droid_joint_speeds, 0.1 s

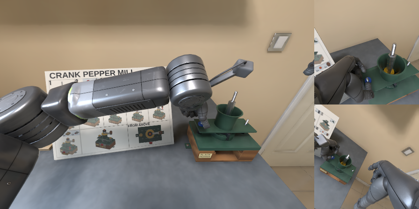R joints 158 62 -83 99 -78 110 -140, 400 -324 305, 0 0 -100, 100 0 0, 72, tips 15 -12 123, 15 105 124, 6 43 78, -10 40 69, -21 39 62. L joints 120 7 -78 95 69 -80 100, 513 -153 127, 0 -43 -90, -100 0 0, 18, tips 17 -24 106, 17 -70 108, 6 -44 74, -10 -40 66, -21 -39 59. Torso joints 133. Base. Head 0 17. Camera 216 -2 367, 86 0 -52, 0 -100 0

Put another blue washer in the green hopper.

[0.00, 0.00, 0.00, 0.00, 0.00, 0.00, 0.00, 0.25, 0.000, 0.000, 0.000, 0.000, 0.000, 0.000, 0.000, 0.000, 0.000, 0.002, -0.002, -0.014, 0.003, -0.004, -0.012, 0.00, 0.00, 0.00, 0.00, 0.00, 0.00, 0.00, 0.81, 0.000, 0.000, 0.000, 0.000, 0.000, 0.000, 0.000, 0.000, 0.000, 0.000, 0.000, 0.000, 0.000, 0.000, 0.000, 0.000, 0.000, 0.000, 0.00, 0.00, 0.00]
